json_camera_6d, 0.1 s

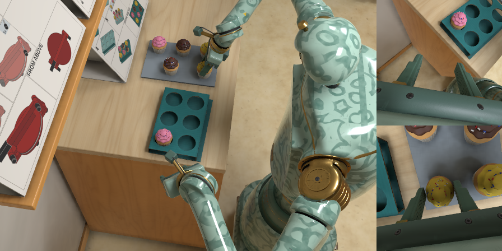R 57 -210 1625, -35 45 82, 16 -84 52, 51. L -38 137 1287, -30 -6 95, 89 -38 26, 60. Base. Camera 1326, 2 -53 -85
{"right": {"position": [0.057, -0.210, 1.625], "rotation": [-0.921, -0.319, -0.224, 0.162, -0.836, 0.525], "gripper": 0.051}, "left": {"position": [-0.038, 0.137, 1.287], "rotation": [-0.345, -0.924, -0.167, 0.889, -0.379, 0.257], "gripper": 0.060}, "base": [0.000, 0.000, 0.000]}

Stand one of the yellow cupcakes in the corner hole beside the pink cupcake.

{"right": {"position": [0.056, -0.218, 1.606], "rotation": [-0.924, -0.305, -0.232, 0.144, -0.838, 0.526], "gripper": 0.050}, "left": {"position": [-0.038, 0.137, 1.287], "rotation": [-0.345, -0.924, -0.166, 0.889, -0.379, 0.257], "gripper": 0.060}, "base": [0.000, 0.000, 0.000]}
